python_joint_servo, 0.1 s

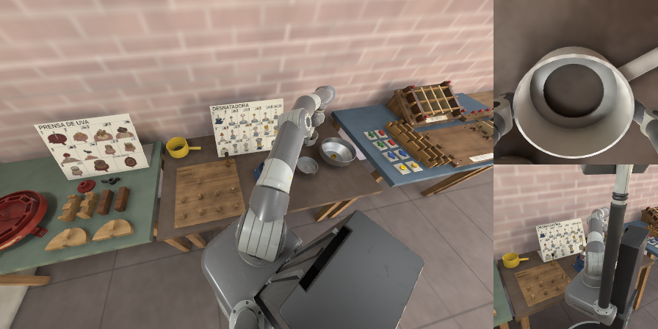R joints 58 74 -36 38 10 88 -41, 334 -720 45, 1 -2 -100, 43 -90 2, 114, tips 0 -72 176, 30 121 160, 0 66 178, -30 122 160. Torso joints 700. Base. Camera -4 108 792, 45 -39 -80, -65 -76 0
arm.servo_j([1.016, 1.292, -0.620, 0.657, 0.174, 1.528, -0.719])
arm.gripper.move(0.114)
arm.move_thumb(0.000, -0.072, 0.176)
arm.move_index(0.030, 0.121, 0.160)
arm.move_middle(0.000, 0.066, 0.178)
arm.move_ring(-0.030, 0.122, 0.160)
torso.move(0.700)
base.move(0.000, 0.000, 0.000)

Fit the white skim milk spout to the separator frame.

arm.servo_j([1.016, 1.291, -0.620, 0.660, 0.175, 1.526, -0.719])
arm.gripper.move(0.097)
arm.move_thumb(0.000, -0.057, 0.177)
arm.move_index(0.030, 0.114, 0.166)
arm.move_middle(0.000, 0.043, 0.178)
arm.move_ring(-0.030, 0.114, 0.166)
